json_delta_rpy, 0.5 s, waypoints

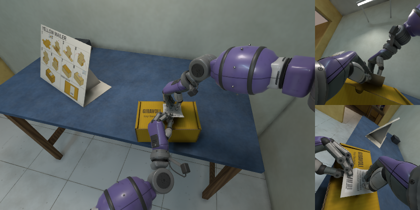R 559 -65 115, -7 -12 -99, 50 86 -13, 9, tips 15 34 125, 21 58 125, 4 59 125, -12 60 122. L 493 -47 129, 85 -45 -26, -50 -56 -67, 0, tips 15 -43 124, 21 -52 126, 4 -52 124, -12 -48 122. Base. Head 0 48. Camera 139 0 590, 67 0 -74, 0 -100 0

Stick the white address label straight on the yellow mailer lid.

{"right": {"position": {"x": -0.8, "y": -1.0, "z": -3.0}, "rotation": {"roll": -0.2, "pitch": 0.3, "yaw": 0.1}, "grip": 0.14, "thumb": {"thumb_x": 0.8, "thumb_y": -0.5, "thumb_z": 0.0}, "index": {"index_x": 0.2, "index_y": 4.7, "index_z": 1.0}, "middle": {"middle_x": 0.0, "middle_y": 2.5, "middle_z": 1.0}}, "left": {"position": {"x": 0.5, "y": -0.1, "z": -0.2}, "grip": 0.13, "thumb": {"thumb_x": 0.3, "thumb_y": 11.6, "thumb_z": -0.1}, "index": {"index_x": 0.9, "index_y": -9.7, "index_z": 0.0}, "middle": {"middle_x": 0.0, "middle_y": -10.5, "middle_z": 0.5}, "ring": {"ring_x": 0.0, "ring_y": -12.4, "ring_z": -0.1}}, "base": {"forward": 0.0, "left": 0.1, "turn_left": 0.0}}
